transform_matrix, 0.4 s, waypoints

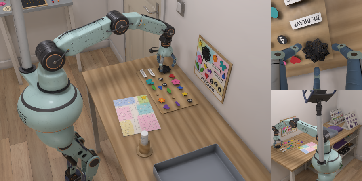R 667 -105 846, 0 0 -100, 89 45 0, 92, tips 0 -54 147, 46 27 147, -47 27 147. Base. Camera -451 -1208 1968, 47 59 -65, 78 -63 -1
matrix: -0.448 0.894 0.000 0.667 0.894 0.448 0.001 -0.105 0.001 0.001 -1.000 0.846; gripper: 0.092; thumb: 0.000 -0.054 0.147; index: 0.046 0.027 0.147; middle: -0.047 0.027 0.147
base: 0.000 0.000 0.000

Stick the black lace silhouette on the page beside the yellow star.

matrix: -0.445 0.895 0.007 0.668 0.896 0.445 0.002 -0.106 -0.001 0.007 -1.000 0.842; thumb: 0.000 -0.053 0.146; index: 0.047 0.027 0.147
